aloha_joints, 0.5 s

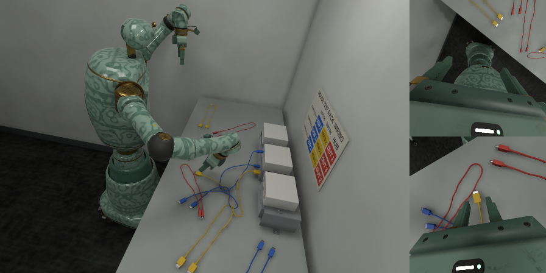R joints 93 71 -97 94 149 -114 -87, 393 -385 62, -41 28 -87, 57 82 0, 36. L joints 140 31 -81 110 -94 130 -140, 333 105 393, 0 0 -100, 0 -100 0, 110. Torso joints 274. Base. Camera 215 -1102 793, 18 78 -60, 98 -18 7
[2.442, 0.548, -1.416, 1.924, -1.632, 2.266, -2.441, 1.00, 1.621, 1.240, -1.692, 1.635, 2.608, -1.992, -1.516, 0.33, 0.274, 0.000, 0.000, 0.000]

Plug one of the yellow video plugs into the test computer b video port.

[2.442, 0.548, -1.416, 1.924, -1.632, 2.266, -2.441, 1.00, 1.589, 1.238, -1.691, 1.660, 2.570, -1.990, -1.578, 0.33, 0.274, 0.000, 0.000, 0.000]
